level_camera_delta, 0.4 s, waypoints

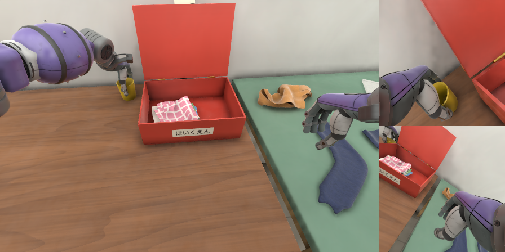R 278 297 259, 0 100 0, -2 0 100, 30, tips 15 24 124, 21 69 125, 4 69 125, -12 70 121. L -236 385 586, 0 100 0, 3 0 -100, 55, tips 15 -9 124, 21 -77 126, 4 -82 126, -12 -70 122. Base. Head 9 46. Camera 431, 0 72 70, 100 0 0

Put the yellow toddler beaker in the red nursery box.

R500500500500500500501t500500500i500501500m500500500r500500500 L500500500500500500481t501482499i499508498m500505499r500495500
